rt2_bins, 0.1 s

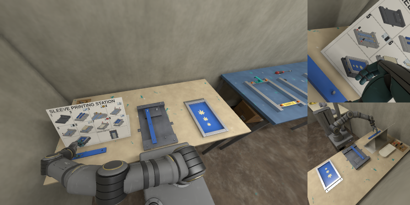R 282 538 74, 0 -1 -100, 100 5 0, 46, tips 13 10 104, 17 68 106, 3 69 105. Base. Camera 14 144 735, 62 -14 -77, -22 -98 0

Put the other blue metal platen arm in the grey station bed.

0 127 130 123 128 128 126 107 128 128 128 128 128 128 128 128 128 128 128 128
